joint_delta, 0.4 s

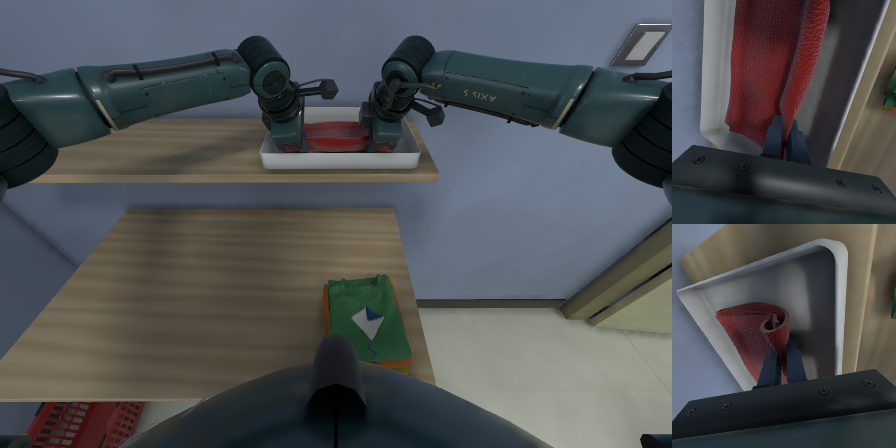R joints 99 23 -95 76 -104 65 -35, 646 -78 1149, 53 13 -84, -85 0 -53, 9. L joints 99 23 -95 77 77 -65 -35, 643 73 1150, 53 -15 -84, -85 1 -53, 8. Torso joints 501. Base. Head 0 45. Camera 110 0 1431, 71 0 -71, 0 -100 0

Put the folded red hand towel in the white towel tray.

R500504500506496495499531 L500498501494504498496532 B500500500
